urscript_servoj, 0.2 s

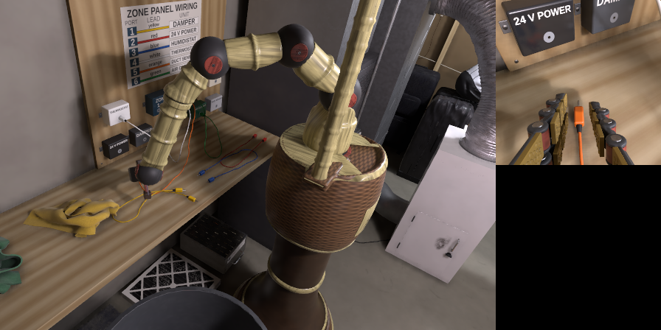R joints -46 54 37 70 90 -52 -25, 638 309 903, 70 -40 -59, -49 -87 1, 28. Torso joints 423. Base. Camera -228 1006 1738, 39 -72 -58, -83 -55 12
servoj([-0.7955, 0.9363, 0.6388, 1.2217, 1.5727, -0.9017, -0.4324])
rq_move(201)
set_torso([0.423])
set_base([0.000, 0.000, 0.0000])

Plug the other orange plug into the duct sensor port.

servoj([-0.7936, 0.9613, 0.6393, 1.2026, 1.5625, -0.8999, -0.4222])
